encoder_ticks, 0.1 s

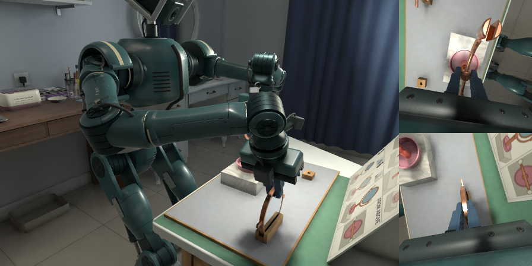R joints 74 36 -64 68 -86 88 -60, 575 -183 114, 0 43 -90, 100 0 0, 9. L joints 80 18 -71 98 -95 99 -12, 429 3 148, 0 -14 -99, -100 0 1, 20. Torso joints 322. Base. Camera 755 -698 429, -56 75 -34, 80 60 1
2890,2452,1325,2824,1067,3052,1363,9,2957,2258,1237,3166,962,3171,1910,20,322,0,0,2048

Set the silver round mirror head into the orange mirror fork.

2890,2452,1324,2824,1066,3051,1363,0,2951,2261,1233,3172,952,3162,1911,0,322,0,0,2048
